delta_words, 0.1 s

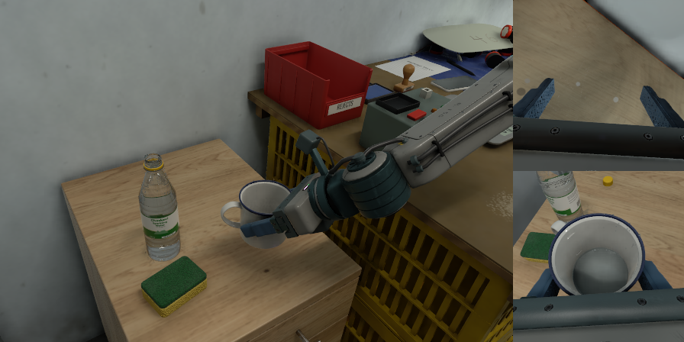R 34 436 494, -65 64 41, 54 0 84, 81. L 256 130 -480, -37 89 -25, -85 -22 48, 110. Camera 569, 3 58 82, 100 -5 0

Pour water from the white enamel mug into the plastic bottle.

R right 31 down 31 away 32 ccw 3 close 10 L right 0 tipaway 0
